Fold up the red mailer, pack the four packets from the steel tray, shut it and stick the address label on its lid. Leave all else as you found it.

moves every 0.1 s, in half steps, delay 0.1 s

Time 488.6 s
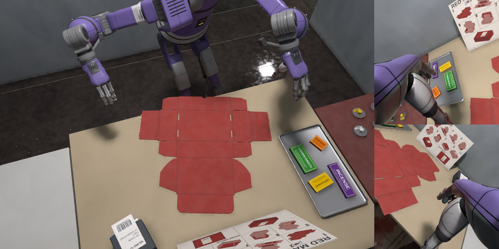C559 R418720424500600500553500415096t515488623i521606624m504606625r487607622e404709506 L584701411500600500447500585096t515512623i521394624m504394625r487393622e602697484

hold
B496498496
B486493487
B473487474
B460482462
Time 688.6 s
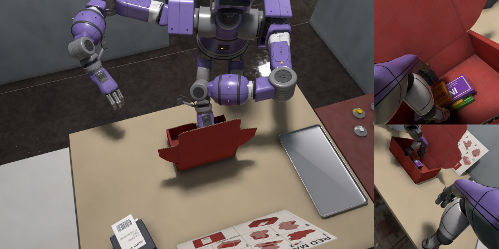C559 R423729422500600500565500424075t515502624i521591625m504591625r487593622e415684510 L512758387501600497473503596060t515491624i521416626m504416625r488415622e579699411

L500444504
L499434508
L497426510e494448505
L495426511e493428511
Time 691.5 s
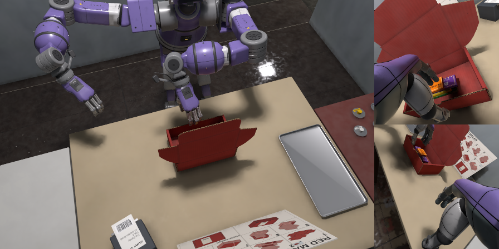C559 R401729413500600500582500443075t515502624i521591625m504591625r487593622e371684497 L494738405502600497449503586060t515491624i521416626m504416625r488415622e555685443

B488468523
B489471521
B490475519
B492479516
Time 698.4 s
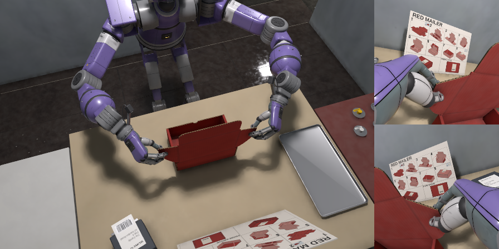C559 R475728359581558509512498401000t516539624i522552625m503550625r487549622e393728437 L555728379423559476471502596000t516460624i522448625m504448625r488449621e587708488

R500502515500518500500 L488500522500468500500
R501502519500522500500 L481502530500462500500
R503502519500522500500 L480502530499466502500e519472538
R504502518501522498500 L479504525499466502500e512496526
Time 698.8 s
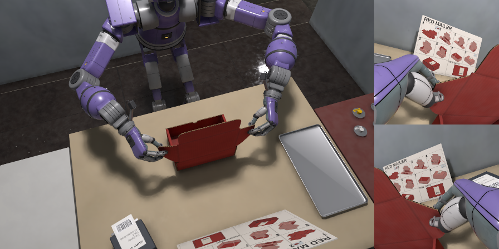C559 R474728361581558500502498400000t516539624i522552625m503550625r487548621e390729440 L553728382429559461454502589000t516460624i522448625m504448625r488449622e591702496

R510504523499528498500 L473506524499462502500
R516506531499536498500 L465506522498456501500
R523508539497544497500 L459508522496452501500t502471486
R526508540497546495500e534536499 L454508517494452500500
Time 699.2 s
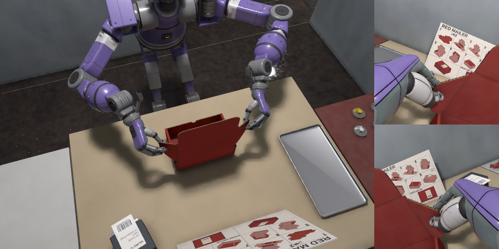C559 R475728365580558482481496402000t516539624i522552625m503550625r487548621e388732442 L550728387442558443431503572000t516460624i522448626m504448624r488449621e593703500

R532510536497548495500e550538491 L453508512493454502500
R535510532497548495500t501530485i497482491m502491495r500499500 L451510505493452502500
R538510527497546495500 L454510502495452503500m500505498e452518419
R541510526498546493500 L452510500495454503500
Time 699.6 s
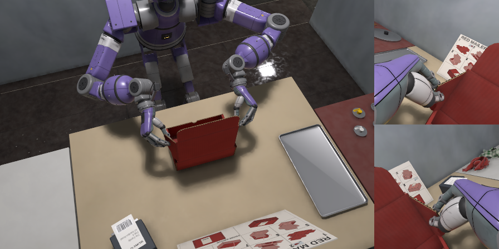C559 R478729371570554453448495415000t517539624i522554625m503550625r488546621e396739441 L543729390466554423410505544000t517460624i522446626m504449624r488452620e589709492

R536518528492536492500 L457516505489462501500
R528528533482524491500 L463528513480474499500e455556459
R517538536472510490500 L471538523471486494500t499471486i497521490m501506497e470576488
R510544534468500489500t499529486r501498499e474540541 L476544527467496493500e481580509
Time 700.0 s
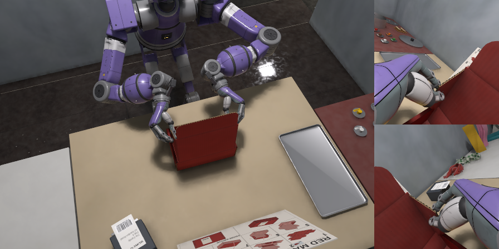C559 R482731376556546431425492434000t517540624i523555625m503551625r487546621e410747441 L537731392489546412402507516000t518459624i522445626m503448625r488453620e579715478

R504548530469488494500e453530543 L481546524468494496500e478586513
R504544522471480498500e446516539 L485544519471486500500e462590509
R502544515475476501500 L488544513472478503500t498472486e450592507
R501544513474474503500 L491544512474476505500e444590510
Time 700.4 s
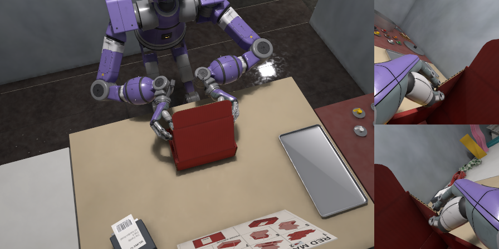C559 R481737382559525423425481436000t518540624i524555625m503551626r488546621e402753449 L535737397499523403401513504000t517459624i522445626m504448625r488452620e574732480

R503536511482480504500 L494534509482482504500e457562507
R505526505t497529486i495478490 Lt498472486i497522489e480530505
hold
L499510498
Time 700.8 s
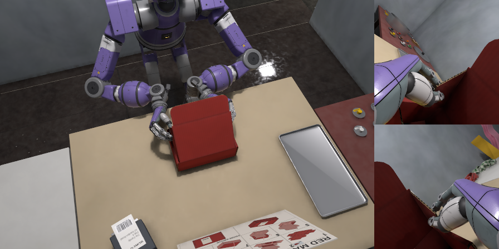C559 R480741384566514426431471433000t518539624i524556626m503551626r488545620e395754454 L534741399512508401401511489000t517459624i522446626m504448625r488452620e566744482

Rt498526488i496479491 Lt498473486i498520491r500502499
Rt498512496i498491497m501495498 Lt498475488i499518492
Rt500499500i501501500m500501500r500501500 Lt497476489m501506497
Ri502502500 Lt497477489i498517492
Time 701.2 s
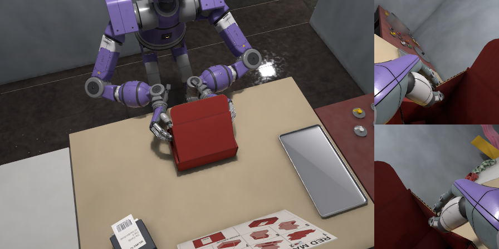C559 R480741384566514426431471433000t518539624i521556626m503552626r488545620e395754454 L534742400511508401401511489000t516459624i522446626m504448625r488452620e566744482

Rt500499500i501502500m500502500r500502500 Lt497478490i500518492m500505497
Rt500498500i501501500m500502500r500503500 Lt497479491m500505498
Rt500496500i501502500m500504500r500504500 Li497517493
Rt499489499i500506498m500511499r500513501 Lt494478490i493516493
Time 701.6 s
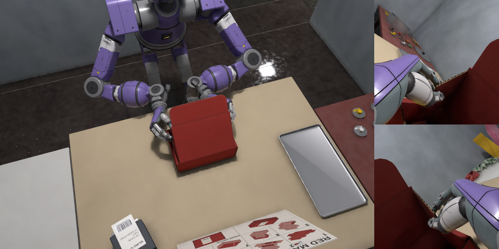C559 R481742384567515428433472432007t518537624i524562627m503554626r488547620e394753454 L535742400511509401401510490000t518460624i526447625m504448625r488453620e566745482

Rt498486500i499511498m501511499r500518502
Rt498491500i497510498m501511499r500514501
Rt498497500i497507499r499509500
Ri498500500r499506500 Li502515494
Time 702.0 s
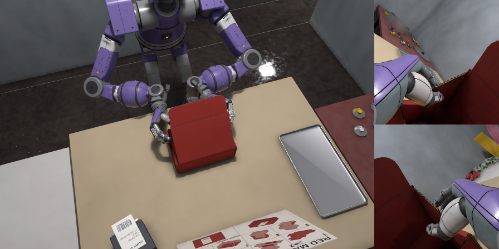C559 R481742384568516428434472431030t516524624i523572625m504566625r488564622e394753454 L534742399511509401401510490000t515460624i518447625m504448625r488452620e566744482

Ri499496501
hold
hold
Ri500498500
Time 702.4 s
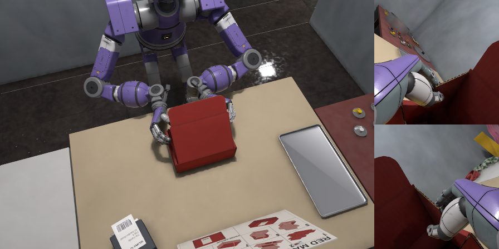C559 R481742384568516428434472431031t515524624i521571625m504569625r487570622e394753454 L534742399511509401401511490000t516460624i522447626m504448625r488452620e566744482

Ri500498500
R489498511i501497500 Lt495479491
R474494528t500498501i501499500m500502501r500502500
R461486537501496504500t500492501i500506500m500508501r500508500
R455478536504492509500t500493500i500508500m500507500 L501504498502498501500e491510502
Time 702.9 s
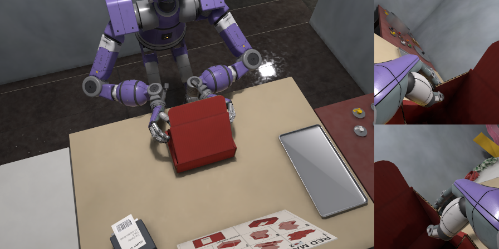C559 R478742386568516428434472431030t515524624i521569626m504570625r487570622e392753455 L534742399511509401401510490000t516460624i522447626m504448625r488452620e566745482

R451464520509486521500 L501504498501494502500e485518502
R454452502516478533500 L499504498501492504500e479520501
R458440493518472540500 L499504498500490506500
R467436491518472542500 L499504498500490506500e477520500
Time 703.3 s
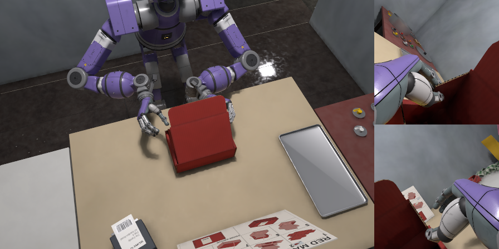C559 R469735391571531437445467423045t515517624i521577626m504576625r487577622e377740457 L534742399514509401401509487000t516460624i522447626m504448625r488452620e564747482

R481428487520472543500 L501504498499492504500
R498422483520472541500 L501506498499494502500e484518504
R516412478520472543500 Le488516507
R532408475520470543500 L502504499t494479490r501503499
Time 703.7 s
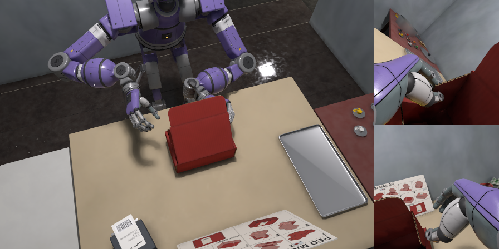C559 R465722389568559456472466410045t515517624i521577626m504577625r487578622e368719454 L534742399519509402402505482000t516460624i522448626m504448625r488451620e560750482

R551410481520470543500 Le494510507
R566416485520470543500
R587440499517474538500e608432422
R607464512514478531500
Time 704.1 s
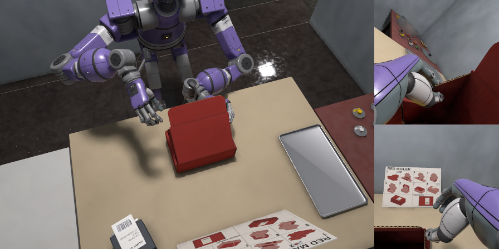C559 R473704386554582479501474403045t515517624i521577626m504577625r487578622e382707439 L534742399519509402402505481000t516461624i522448625m504448625r488452620e558752483

R615484521512482526500
R620494524510484523500
R616498523509486521500
R616500523507486521500
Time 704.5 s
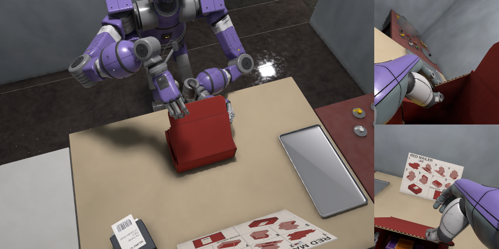C559 R496700390538592494519486403045t515517624i521577626m504577625r487578622e407696427 L534742399519509402402505481000t516461624i522448625m504448625r488452620e558752483

R604514520506490516500e602476492
R586536513504494509500e575494498
R553536504e537506500
Re515506500
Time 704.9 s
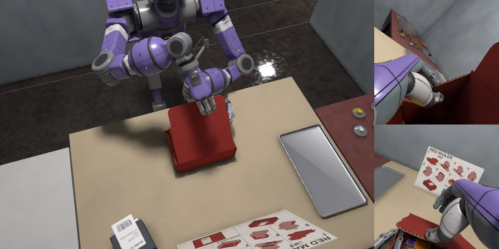C559 R517703394527596501528493404045t515517624i521577626m504577625r487578622e429691425 L534742399519509402402505481000t516461624i522448625m504448625r488452620e558753483

hold
hold
R500500500 Lm500504498r501504498
hold
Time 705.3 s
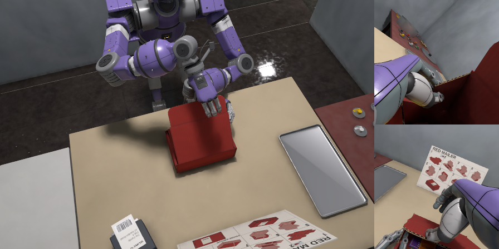C559 R519705395527596501528493404045t515517624i521577626m504577625r487578622e431692425 L534742399519509402402505481000t516461624i522448625m504448625r489452620e558752483

hold
R502502499
hold
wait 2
R492518506498498499500
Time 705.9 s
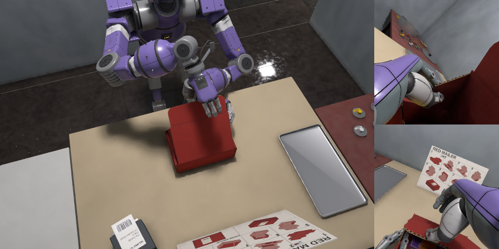C559 R520705395527596501528493404045t515517624i521577626m504577625r487578622e431692425 L534742399519509402402505481000t516461624i522448625m504448625r489452620e558752483

R486536515
R484548522498498499500
R488548528498498499500
R493552527t498496501
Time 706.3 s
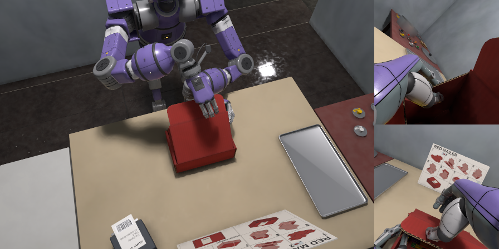C559 R517712398528596499529491405042t516520624i521577626m504577625r487578622e427696424 L534743399519509402402505481000t515461624i522449625m504448625r489452620e558753483

R495558519498500501500t498495501
R499562504t497494501e485528500
R503562490t498500501i500497500m500497500r500497500
R506554479500500500500t498503500i500495500m500495500r500495500
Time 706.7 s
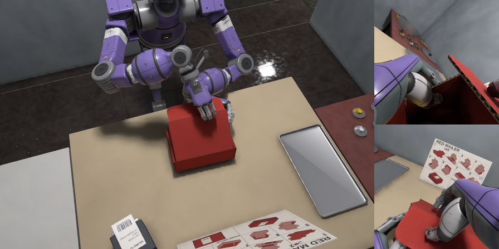C559 R516722400528596498529490405043t517519624i521577626m504577625r487578622e424702424 L534743399519509402402505481000t513462624i522449625m504448625r489452620e558753483

R508546471i500495500r500495500 Lt499478491r500502498
R509536467t499508499m500498500
R510530472r500499500 Lt501477491
R507522481r500499500
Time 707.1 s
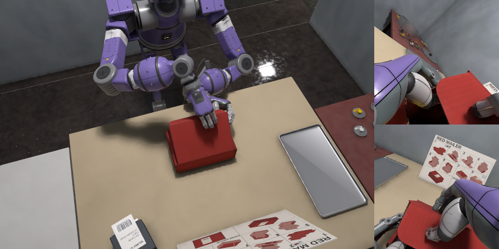C559 R518728395528596498529489405040t516519625i521572626m504575625r487574622e424706424 L535743399520510402402505481000t511462624i522449625m504449625r488452619e558753483

Rt500507499 Lt502477491r500502499
hold
Rt500505499i499499499r500498500
Lt502482494i498510496m500503499r500501499
Lt501494498i499503498m500501499r500501500
Rm500498500 L498498501t500501500i500499500m500499500r500499500
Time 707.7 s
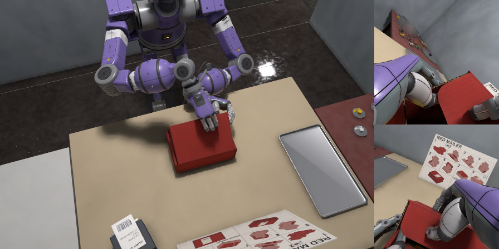C559 R519729393528596498529489405038t516521624i521572625m504575625r487574622e425706424 L535743399520509402402505481000t511462624i522449625m504448625r488451619e558753483

Lt500501500m500499500
Lt500502500i501499500m500498500r500498500
Lt500502500i500498500m500498500r500498500
Lt501505500i500493500m500493500r500495500
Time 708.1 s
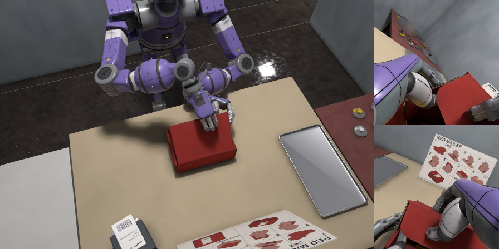C559 R519729393528596498529489405038t516520624i521571625m504575625r487574622e425706424 L534742399520509402402505481002t511464625i522447626m504447625r488449620e558753483

Lt503512500i499487500m500488500r500491500
Lt504514499i499488500m500488500r500486502
Lt505513499
Lt505509499
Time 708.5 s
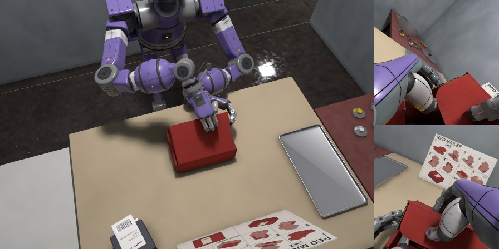C559 R519729393528596498529489405039t516520624i521571625m504575625r487574622e425707424 L534743399519509402402505481022t512473624i522435625m504436625r488439620e558753483

Lr500497500
Lt503502500r500499500
Lt502500501
L499500504t502499501
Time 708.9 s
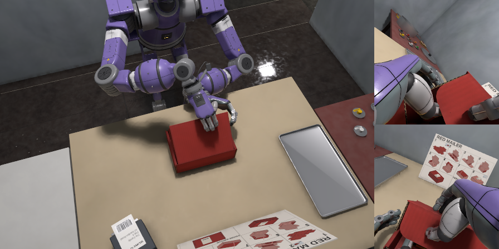C559 R519729393528596498529489405039t516520624i521571625m504575625r487574622e425707424 L534743399519509402402506481033t516480623i521433625m504432625r488432621e558753483

L496498524t502498501e495518517
Ri501500500 L491494547502500501500t502504500i500494500m500494500r500494500e490536537
Rt499507499m500499499 L490494561502502499500t502511500i500488500m500488500r500488500e488544551
L496494559503506495500t502518499i500484500m500485500r500487501e497540557
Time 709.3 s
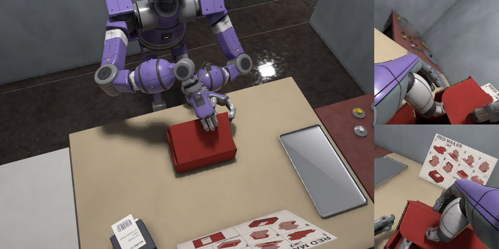C559 R519729394528596498529489405040t516519624i521572625m504575625r487574622e425706424 L533742406519510402402506482037t516481624i521429626m504429625r488429621e558756487

L520496534512518485500t502519499i500486500m500486500r500486500e526524571
Ri499500500m500499500 L542498507522530473500t499508500i500492500m500492500e565496575
L555498490526538466500t497498501
L554500484526540466500
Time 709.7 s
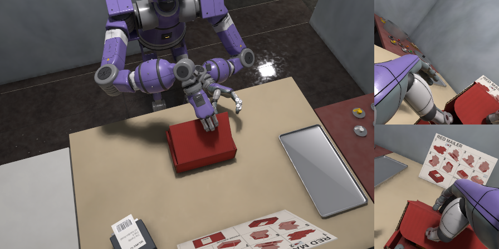C559 R519729394528596498529489405039t515519624i521572625m504575625r487574622e425707424 L537741412506519402402520498070t517499624i521414626m504414625r488414622e563761500

R499506496t500507499 L555498480526542466500
L553498479526540466500t500498500
L554498477528540466500
L552500477528540466500t500499500
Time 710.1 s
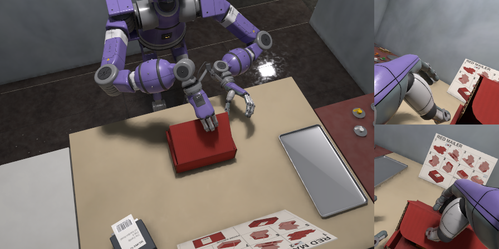C559 R519729393528596498529489405039t515519624i520572625m504575625r487574622e425707424 L547742408485538409414541531065t515494624i521413626m504413625r488413621e582746511

L547502471528540466500e552408529
L536504466528540466500
L523508461528540466500
L514510454528542466500
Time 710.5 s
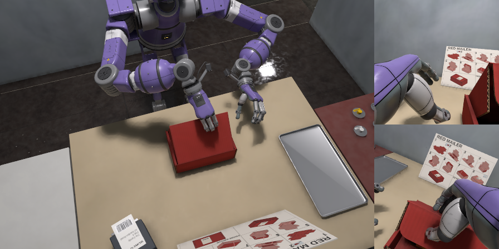C559 R519729393528596498529489405039t515519624i520572625m504575625r487574622e425707424 L555743403473560425439550561065t515493624i521413626m504413625r488413621e593728517

L509512451528540466500
L508512448528540466500
L505512450528540466500
L503512449528540466500
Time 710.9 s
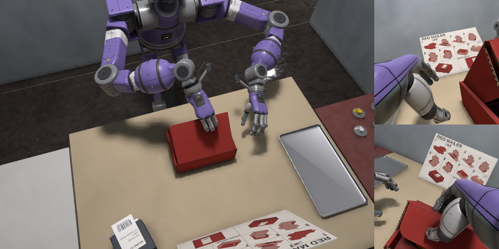C559 R519729393528596498529489405039t515519624i520572625m504575625r487574622e425707424 L556746394471580447472546584065t515493625i521413626m504413625r488413621e594718510

L504510447528540464500
L504512447526538464500
L498514446526540464500
Rr500498499 L483520450525538467500
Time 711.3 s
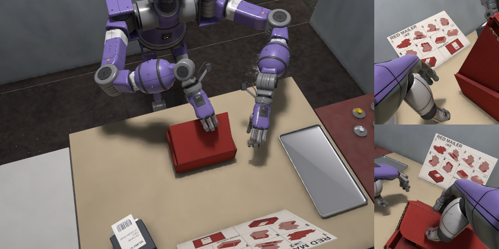C559 R519729393528596498529489405039t515519624i520572625m504575625r487574622e425707424 L557750384482594471507531595065t515493625i521413626m504413625r488413621e590704494

L447526452519528476500
L421534462510516486500e449500436
Rr500499500 L431528488e471494463
R501508498498502499500 L460512510
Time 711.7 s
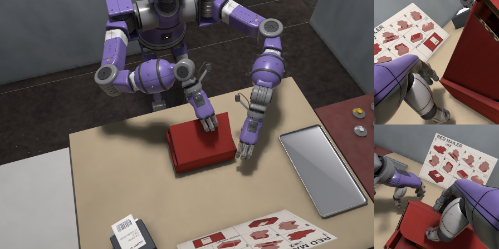C559 R519729393528596498529489405039t515519624i520572625m504575625r487574621e425707424 L547755376492598485528517594065t515493625i521413626m504413625r488413621e580702478

R500518506486502496500 L483504516
R498532516475504493500
R497542520469504492500
R497542520467504491500e478538506
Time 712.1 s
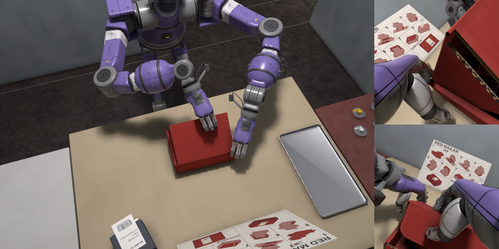C559 R518733395531594486527477407039t515520624i520572625m504575625r487574621e423709425 L543756378492598484528518594065t515493625i521413626m504413625r488413621e579701477

R497542520467502491500e481538507
R495544517469500492500e481542509
R496542514471500492500t501506500e485544510
R496538514475500491500t501504500r500499500e491538510
